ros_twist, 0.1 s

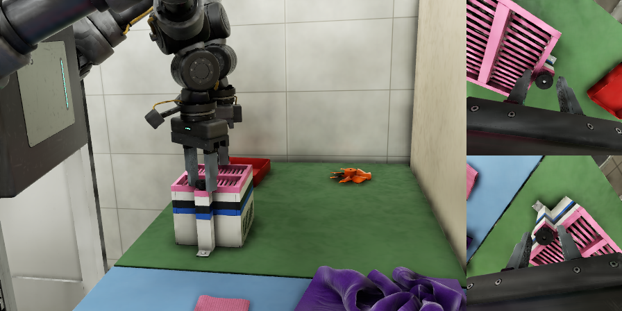R 406 -14 140, 0 0 -100, -71 70 0, 42. L 437 158 140, 0 0 -100, -11 99 0, 42. Base. Camera 500 -850 419, -4 96 -27, 100 3 -5

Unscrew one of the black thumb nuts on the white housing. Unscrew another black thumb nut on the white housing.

right_twist: {linear: {x: 0.001, y: 0.000, z: 0.009}, angular: {x: 0.00, y: 0.00, z: 0.00}}
right_gripper: {position: 0.002}
left_twist: {linear: {x: 0.002, y: 0.000, z: -0.004}, angular: {x: 0.00, y: 0.00, z: 0.00}}
left_gripper: {position: 0.002}
cmd_vel: {linear: {x: 0.000, y: 0.000}, angular: {z: 0.00}}
